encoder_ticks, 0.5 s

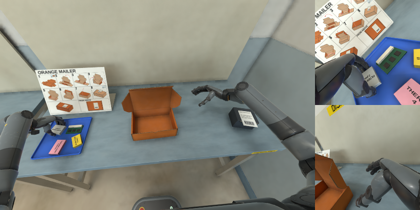R joints 17 60 -15 90 114 -47 0, 614 -281 1017, -3 79 -61, 99 12 12, 83, tips 17 -3 124, 28 96 125, 6 97 125, -17 96 121. L joints 11 45 11 68 62 -62 -37, 548 578 872, 0 0 -100, -98 21 0, 53, tips 16 -11 124, 27 -80 125, 6 -81 124, -16 -81 121. Torso joints 741. Base. Camera 130 -6 1495, 68 -5 -73, -7 -100 0
2246,2735,1879,3067,3342,1513,2052,83,17,-3,124,28,96,125,6,97,125,-17,96,121,2178,2563,2178,2824,2755,1345,1626,53,16,-11,124,27,-80,125,6,-81,124,-16,-81,121,741,0,0,2048

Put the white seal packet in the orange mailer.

2246,2735,1879,3067,3342,1513,2052,83,17,-3,124,28,96,125,6,97,125,-17,97,121,2140,2603,2217,2970,2747,1263,1734,38,17,-26,123,26,-72,124,6,-76,123,-15,-78,121,741,0,0,2048
